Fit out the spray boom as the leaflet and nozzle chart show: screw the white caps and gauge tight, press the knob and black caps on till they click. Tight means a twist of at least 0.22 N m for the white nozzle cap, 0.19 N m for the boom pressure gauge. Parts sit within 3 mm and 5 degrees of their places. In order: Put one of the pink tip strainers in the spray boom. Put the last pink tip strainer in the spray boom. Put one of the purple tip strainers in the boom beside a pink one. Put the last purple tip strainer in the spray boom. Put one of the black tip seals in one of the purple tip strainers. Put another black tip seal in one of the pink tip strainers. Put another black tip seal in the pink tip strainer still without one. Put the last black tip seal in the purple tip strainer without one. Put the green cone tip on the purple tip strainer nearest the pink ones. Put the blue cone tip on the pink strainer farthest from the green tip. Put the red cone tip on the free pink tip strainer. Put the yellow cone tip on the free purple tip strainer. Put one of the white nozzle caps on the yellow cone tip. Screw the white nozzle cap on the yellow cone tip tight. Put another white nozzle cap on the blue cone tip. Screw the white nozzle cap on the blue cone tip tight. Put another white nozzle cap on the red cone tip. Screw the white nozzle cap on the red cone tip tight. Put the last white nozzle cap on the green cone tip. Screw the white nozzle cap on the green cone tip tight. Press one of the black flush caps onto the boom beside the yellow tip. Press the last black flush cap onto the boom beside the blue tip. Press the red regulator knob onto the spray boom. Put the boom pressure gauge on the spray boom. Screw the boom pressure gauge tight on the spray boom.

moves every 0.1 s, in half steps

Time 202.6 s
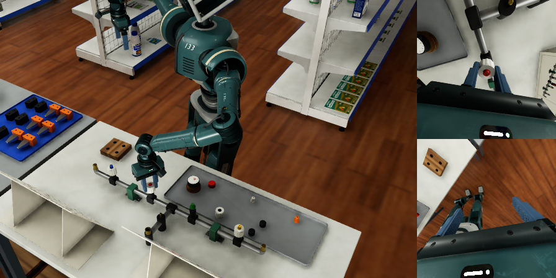C540 R403729686500600500457500590110e427680756 L448796525500600500409500459033e518715518

L502500499500610500500e502496499
L502500499502612499500
L502500499500612500500
L502500499500610500500
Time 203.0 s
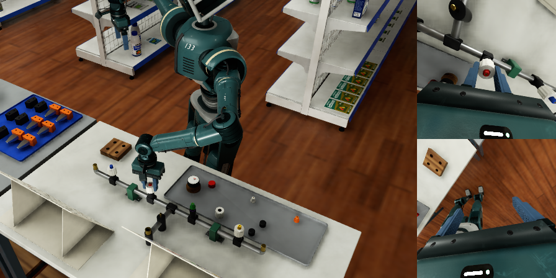C540 R403729686500600500457500590110e427680757 L448796525500600500408500539033e518715518

L502500499500610500500e496494499
L500500500500612500500
L500500500500612500500
L500500500500604500500
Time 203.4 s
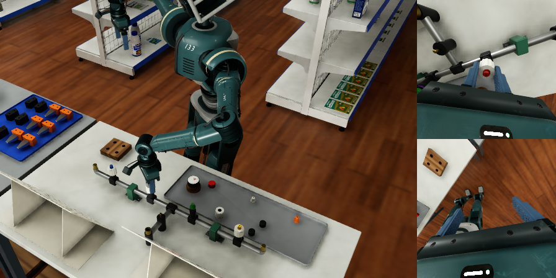C540 R403729686500600500457500590110e427681756 L448796525500600500466500594033e517714518

L500500500500566500500
L500500500500524500514
L501500502500504500509
hold
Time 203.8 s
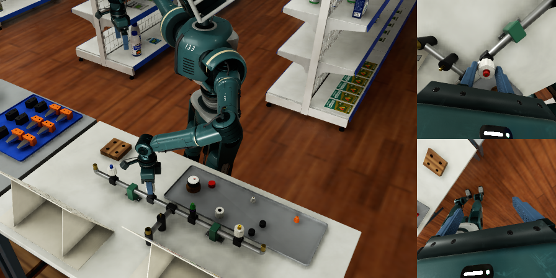C540 R403729686500600500457500590110e427681756 L448796525500600500495500600042e517714518

L500500500
hold
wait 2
L500500500500454500500
L500500500500408500500e500498500
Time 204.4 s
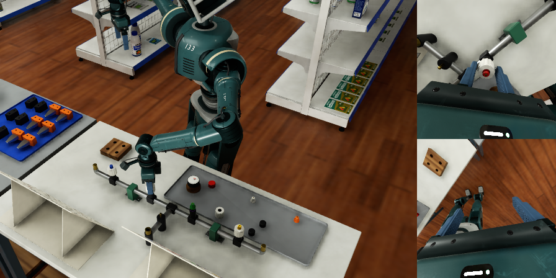C540 R403729686500600500457500590110e427681756 L448796525500600500482500598042e517715518

L500500500500390500500
L500500500500390500500
L500500500500390500500
L500500500500390500500e502498499
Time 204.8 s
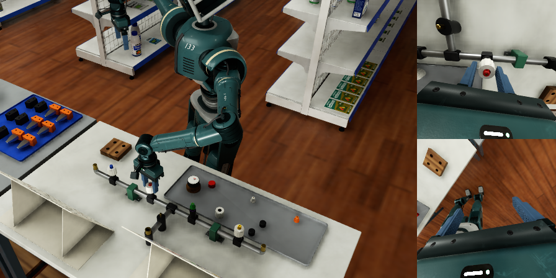C540 R403729686500600500457500590110e427681756 L448796525500600500416500555042e518715518

L500500500500388500500
L500500500500388500500
L500500500500388500500
L500500500500388500500e500500500
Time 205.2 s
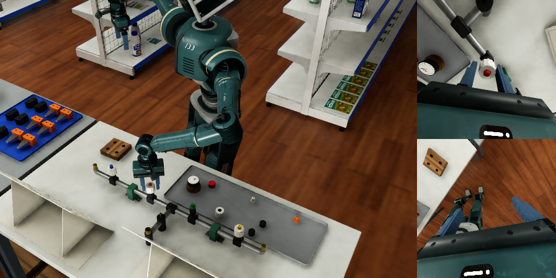C540 R403729686500600500457500590110e427681756 L448796525500600500403500475042e518715518

L500500500500390500500
L500500500500390500500
L500500500500388500500
L500500500500388500500e500498500
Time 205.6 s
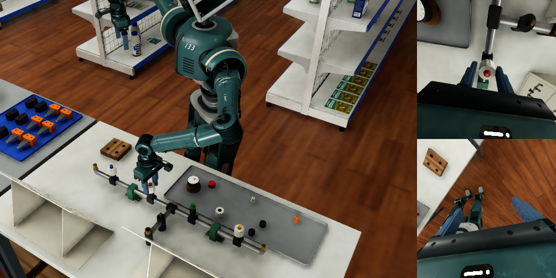C540 R403729686500600500457500590110e427680756 L448796525500600500452500412042e518716518

L500500500500388500500
L500500500500390500500
L500500500500390500500
L500500500499390498500e496498499
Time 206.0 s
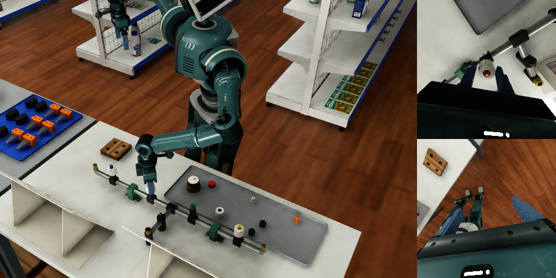C540 R403729686500600500457500590110e427680757 L448796525500600500532500405042e518716518

L500500500499390498500
L500498500500390500500
L502500499500388500500
L500500500500388500500
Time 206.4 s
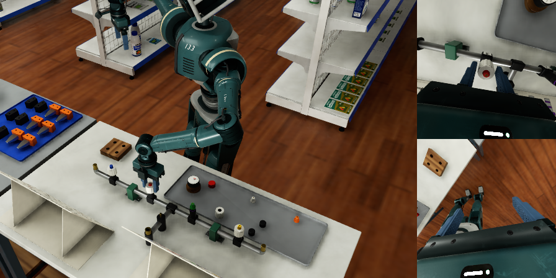C540 R403729686500600500457500590110e427681756 L448796525500600500591500459042e518716518

L500500500500390500500e500498500
L500500500500390500500
L500500500500388500500
L500502500499390498500
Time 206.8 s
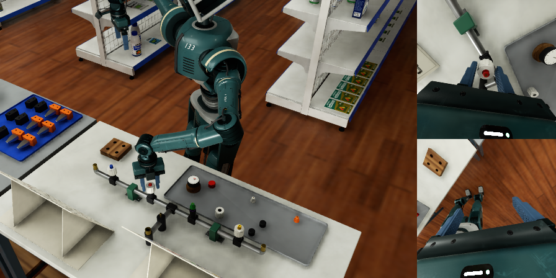C540 R403729686500600500457500590110e427680757 L448796525500600500592500539042e518717518

L500500500500390500500e500500500
L500500500500396500500
L500500500500434500500
L500500500500474500500
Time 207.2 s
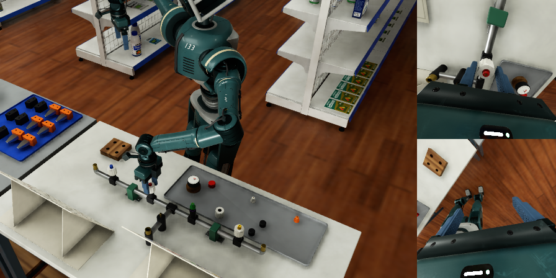C540 R403729686500600500457500590110e427680757 L448796525500600500547500588042e518717518

hold
L500500500500500500479
hold
hold
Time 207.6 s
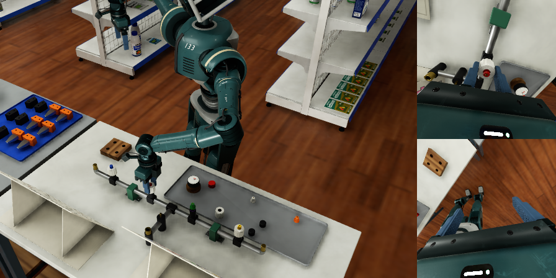C540 R403729686500600500457500590110e427680757 L448796525500600499545501589033e518717518

hold
L501500502502508499500
L501500502502546499500
L501500502500588500500
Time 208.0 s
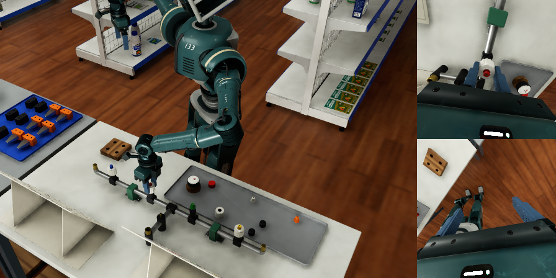C540 R403729686500600500457500590110e427680757 L448796525500600500557500582033e518717518

L501500502500608500500e494494500
L501500502502612499500
L501500502500612500500
L501500502500612500500
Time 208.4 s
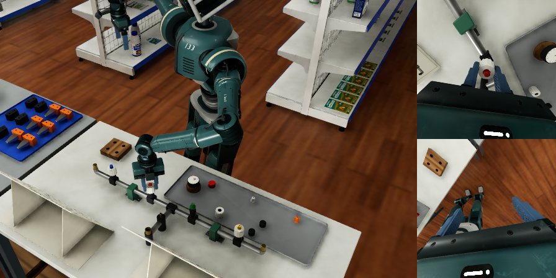C540 R403729686500600500457500590110e427680756 L448796525500600499599500516033e518716518

L501500502500612500500
L503500503500612500500
L503500503500610500500e500496500
L503500503500612500500
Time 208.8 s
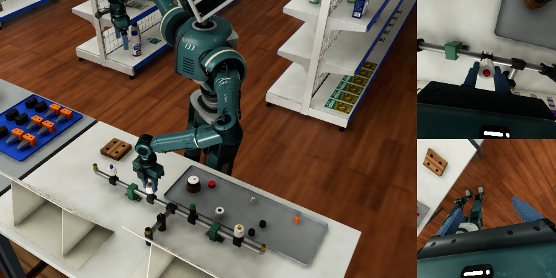C540 R403729686500600500457500590110e427680757 L448796525500600499579500439033e518716518

L502500501502612499500
L502500501502612499500e496496499
L502500501500610500500
L502500501500610500500
